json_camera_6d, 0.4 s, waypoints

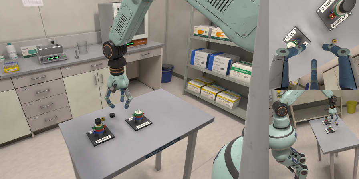R -65 64 815, 5 89 45, -78 -25 58, 54, tips 0 -35 146, 30 17 147, -30 17 146. Base. Camera 524, -3 -89 -45
{"arm": {"position": [-0.065, 0.064, 0.815], "rotation": [-0.625, 0.378, -0.683, -0.779, -0.247, 0.576], "gripper": 0.054, "thumb": [0.000, -0.035, 0.146], "index": [0.030, 0.017, 0.147], "middle": [-0.030, 0.017, 0.146]}, "base": [0.000, 0.000, 0.000]}

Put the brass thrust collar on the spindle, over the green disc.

{"arm": {"position": [-0.155, 0.110, 0.852], "rotation": [-0.392, 0.428, -0.814, -0.919, -0.143, 0.368], "gripper": 0.054, "thumb": [0.000, -0.035, 0.146], "index": [0.031, 0.017, 0.146], "middle": [-0.030, 0.017, 0.146]}, "base": [0.000, 0.000, 0.000]}
